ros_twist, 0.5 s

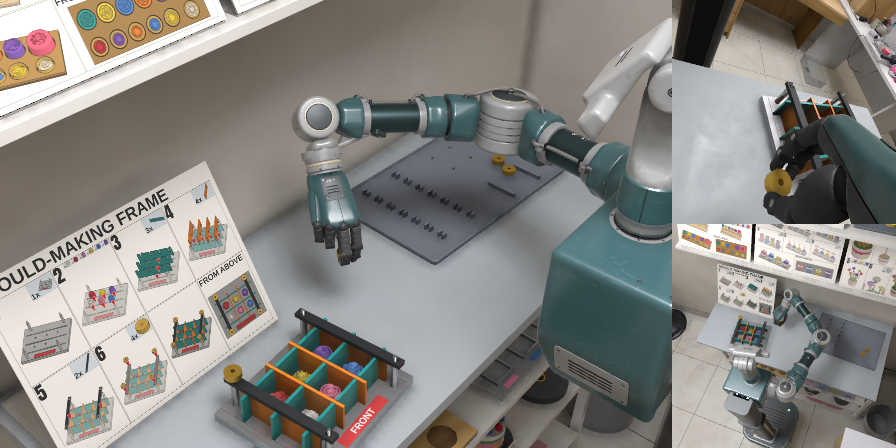R 507 37 129, -2 -2 -100, -84 54 0, 18, tips 17 30 124, 24 63 125, 6 63 125, -10 43 56, -22 42 51. Base. Camera -220 868 1034, 53 -59 -61, -75 -66 -1

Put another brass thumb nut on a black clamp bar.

twist: {linear: {x: -0.018, y: 0.189, z: -0.012}, angular: {x: 0.00, y: 0.01, z: 0.57}}
gripper: {position: 0.002}
thumb: {thumb_x: -0.002, thumb_y: 0.000, thumb_z: 0.002}
index: {index_x: 0.000, index_y: 0.000, index_z: 0.000}
middle: {middle_x: 0.000, middle_y: 0.000, middle_z: 0.000}
ring: {ring_x: 0.000, ring_y: 0.000, ring_z: 0.000}
little: {little_x: 0.000, little_y: 0.000, little_z: 0.000}
cmd_vel: {linear: {x: 0.000, y: 0.000}, angular: {z: 0.000}}
